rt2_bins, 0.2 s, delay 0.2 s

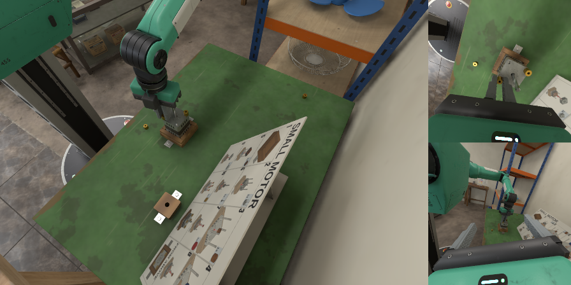R 323 -310 329, 14 99 -7, 90 -10 42, 110. L 464 73 102, -1 -1 -100, 96 28 -1, 13. Base. Camera 795 -177 617, -27 42 -87, 84 54 0

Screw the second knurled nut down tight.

0 128 128 128 128 128 128 0 128 128 128 128 128 152 191 128 128 128
